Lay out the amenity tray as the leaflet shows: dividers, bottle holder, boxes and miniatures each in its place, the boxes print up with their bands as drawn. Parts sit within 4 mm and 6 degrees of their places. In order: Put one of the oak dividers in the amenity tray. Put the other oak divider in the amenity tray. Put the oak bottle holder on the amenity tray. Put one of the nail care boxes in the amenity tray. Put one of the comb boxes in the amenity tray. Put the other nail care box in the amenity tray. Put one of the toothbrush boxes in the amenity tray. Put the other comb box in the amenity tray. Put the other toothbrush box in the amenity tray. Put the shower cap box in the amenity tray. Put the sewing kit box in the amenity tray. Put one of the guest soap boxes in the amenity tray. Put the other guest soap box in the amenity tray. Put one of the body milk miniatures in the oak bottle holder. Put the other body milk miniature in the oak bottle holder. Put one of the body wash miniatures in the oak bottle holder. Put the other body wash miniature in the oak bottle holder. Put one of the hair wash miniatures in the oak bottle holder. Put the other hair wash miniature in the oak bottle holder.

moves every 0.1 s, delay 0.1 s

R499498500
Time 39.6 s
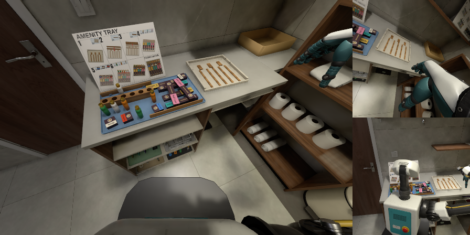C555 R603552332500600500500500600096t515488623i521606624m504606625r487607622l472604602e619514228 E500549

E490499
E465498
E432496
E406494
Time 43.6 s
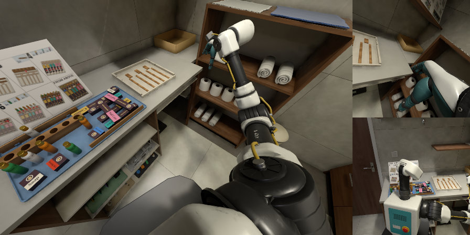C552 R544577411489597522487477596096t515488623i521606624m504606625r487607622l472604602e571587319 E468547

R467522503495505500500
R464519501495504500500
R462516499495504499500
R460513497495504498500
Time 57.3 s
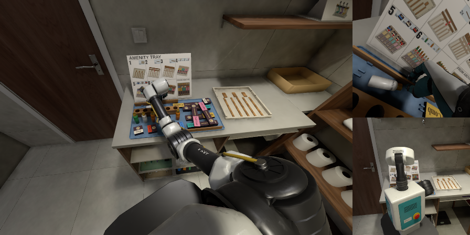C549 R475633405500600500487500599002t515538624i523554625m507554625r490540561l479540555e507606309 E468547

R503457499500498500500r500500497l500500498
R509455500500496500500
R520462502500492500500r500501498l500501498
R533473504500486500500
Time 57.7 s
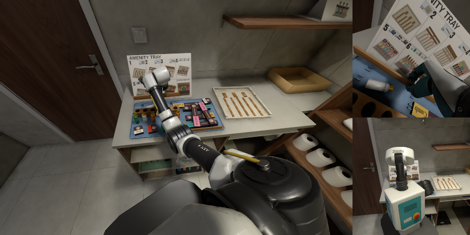C549 R479618405500600500481500598002t515538624i523554625m507554625r490540558l479540553e508603313 E468547

R542485506500482500500
R544493506500481500500r499501499l500501499
R537496505500483500500
R526497502500488500500
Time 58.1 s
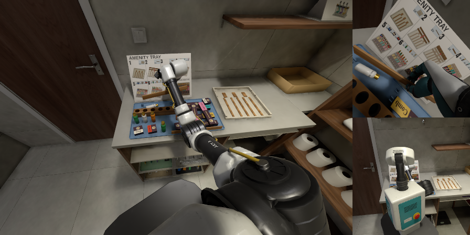C549 R495614408500600500458500591002t515538624i523554625m507554625r490541557l478541551e525603319 E468547

R514498500500494500500r500501499
R505498499
R501498499500499500500
hold
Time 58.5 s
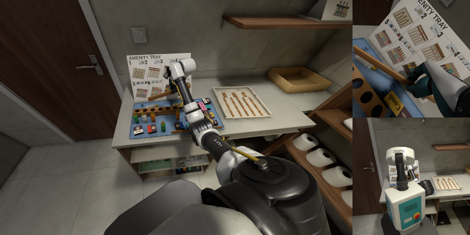C549 R499614409500600500453500588002t515538624i523554625m507554625r490542556l478542551e529602320 E468547

hold
Rr500501499l501499501
hold
hold
Rl501499501
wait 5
B500498498
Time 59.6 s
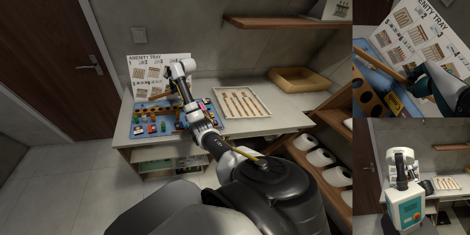C549 R499614409500600500452500588002t515538624i523554625m507554625r490543556l479540552e530602320 E468547

B501490490
B502480479
B503470469
B504461461
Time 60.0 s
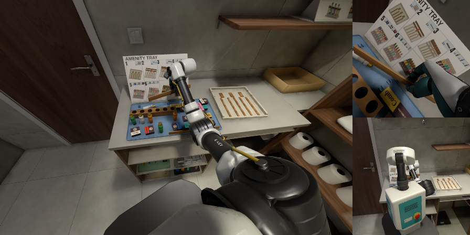C549 R500614409501600501453500588002t515538624i523554625m507554625r490543556l479540552e535602322 E468547

B504454454
B504449449
R500497498 B504447446
B504446445
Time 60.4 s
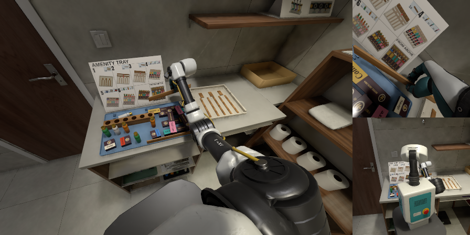C549 R500614409500600500453500588002t515538624i523554625m507554625r490543556l479540552e535602321 E468547

B504449447
B504453451
B504458457
B503466466
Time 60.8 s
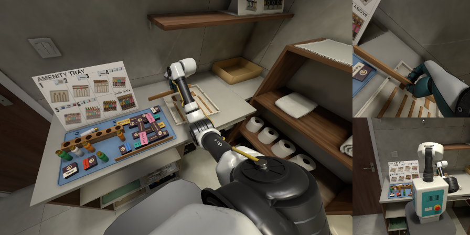C549 R499614408500600500452500588002t515538624i523554625m507554625r490543556l479540552e531602320 E468547

B502474474
B501485484
hold
hold
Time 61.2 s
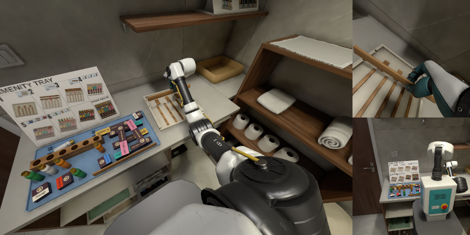C549 R498614408500600500452500588002t515538624i523554625m507554625r490543556l479540552e527602319 E468547

hold
hold
hold
hold
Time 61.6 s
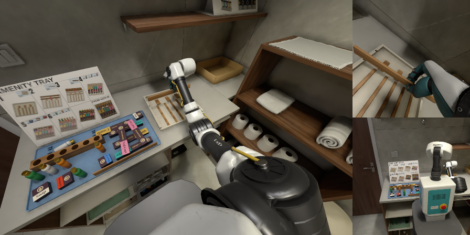C549 R499614409500600500452500588002t515538624i523554625m507554625r490543556l479540552e530602320 E468547

hold
hold
hold
hold
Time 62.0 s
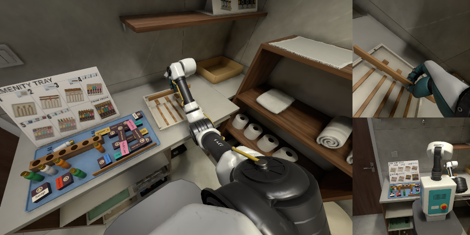C549 R499614409500600500452500588002t515538624i523554625m507554625r490543556l479540552e529602320 E468547

hold
R499498502498500499500
R497498505495500498500
R493498511491500497500
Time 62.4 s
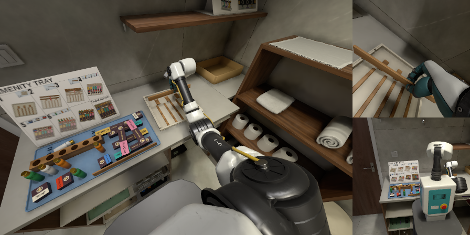C549 R499614409501600498453502588002t515538624i523554625m507554625r490543556l479540552e527600321 E468547

R492498514488500496500
R492497512489500496500
R495498507493500497500
R498504502
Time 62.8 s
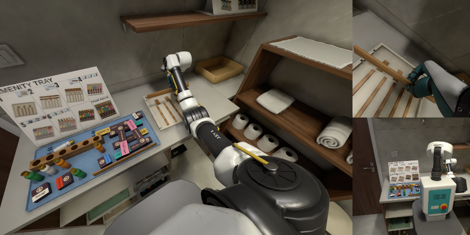C549 R496614414506598484453517587002t515538624i523554625m507554625r490543556l479540552e520586328 E468547

R500512499499500499500
R500525498500500500500
R499533499
R499529498
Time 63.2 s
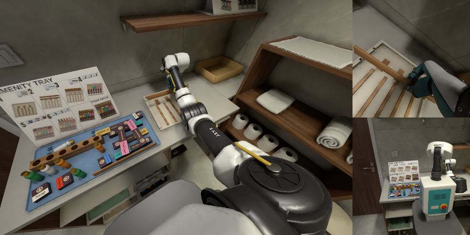C549 R496621415507598482453519586002t515538624i523554625m507554625r490543556l479540552e519588327 E468547

R499518498
R500508498
R500504498
hold
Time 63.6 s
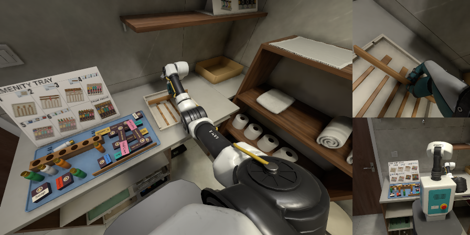C549 R496629414506598482453519586002t515538624i523554625m507554625r490543556l479540552e520591326 E468547

hold
hold
R500500499
R499502500500499500500
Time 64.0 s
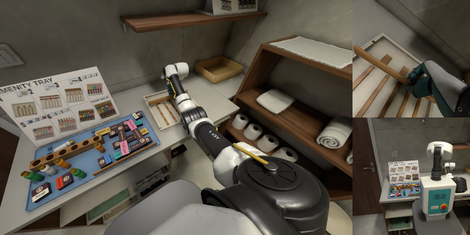C549 R496630415506598482453519586002t515538624i523554625m507554625r490543556l479540552e520591326 E468547

R499502500
R499501500
R499500500
R499500500
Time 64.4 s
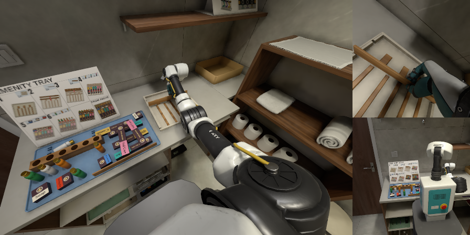C549 R496631415507598482452519586002t515538624i523554625m507554625r490543556l479540552e519589326 E468547

R499499499502500501500
R500500498504500502500
R501501497507500504500
R501501496508500504500
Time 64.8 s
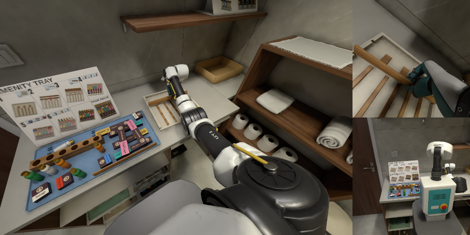C549 R496632416504599487452514587002t515538624i523554625m507554625r490543556l479540552e521593325 E468547

R501501496506500503500
R500500498504500502500
hold
hold
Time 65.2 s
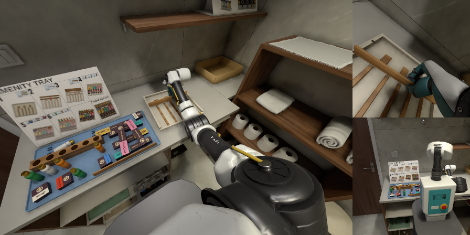C549 R496633415501600493452507587002t515537624i523554625m507554625r490543556l479540552e524598322 E468547

hold
R501502497508500505500
R502505496514500508500
R502506495513500507500t501508497l500499501
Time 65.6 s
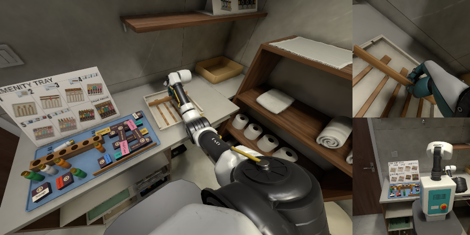C549 R496634415496600502451496587002t515537624i523554625m507554624r490543556l479540552e529604318 E468547

R500503497507500504500
R499501498503500502500
R499501498l500499501
Rt501509498
